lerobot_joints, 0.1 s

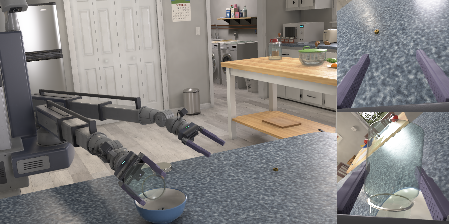R joints 80 109 109 -1 -8 -133, 192 -1013 1031, 16 -98 -15, -70 -1 -71, 77. L joints -60 184 194 1 -22 167, 550 -697 978, 46 -80 -38, -89 -42 -19, 80. Torso joints 579. Camera -114 -1927 1451, 36 90 -23, 92 -39 -7
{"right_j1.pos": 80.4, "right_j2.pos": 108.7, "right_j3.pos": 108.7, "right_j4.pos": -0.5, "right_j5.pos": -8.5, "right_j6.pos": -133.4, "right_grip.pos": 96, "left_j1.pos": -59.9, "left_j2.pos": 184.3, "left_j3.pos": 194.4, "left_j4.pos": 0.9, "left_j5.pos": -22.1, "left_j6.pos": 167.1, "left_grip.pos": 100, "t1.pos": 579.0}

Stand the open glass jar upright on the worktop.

{"right_j1.pos": 80.5, "right_j2.pos": 108.8, "right_j3.pos": 108.8, "right_j4.pos": 0.3, "right_j5.pos": -8.4, "right_j6.pos": -134.2, "right_grip.pos": 84, "left_j1.pos": -59.9, "left_j2.pos": 184.2, "left_j3.pos": 194.3, "left_j4.pos": 0.9, "left_j5.pos": -22.1, "left_j6.pos": 167.1, "left_grip.pos": 100, "t1.pos": 579.1}
